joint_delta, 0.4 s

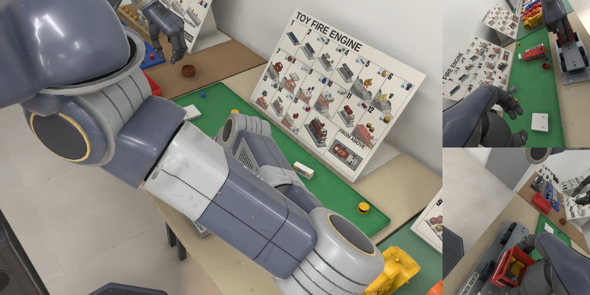R joints 55 63 -118 108 76 -43 -37, 317 -59 91, 0 0 -100, 0 100 0, 53, tips 15 14 124, 24 82 126, 6 82 125, -10 43 56, -22 41 51. L joints 37 29 -8 94 46 -115 -68, 439 292 193, 0 0 -100, -47 88 0, 25, tips 15 -27 124, 24 -67 125, 6 -67 125, -10 -40 66, -22 -39 59. Torso joints 693. Base. Camera -5 -564 748, 43 59 -68, 81 -58 1

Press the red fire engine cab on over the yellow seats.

R500491492486498507488485t502523496i499488499m500489498r500499500l501500501 L500501500499500501500499t500500500i500501500m500500500r500500500l500500500
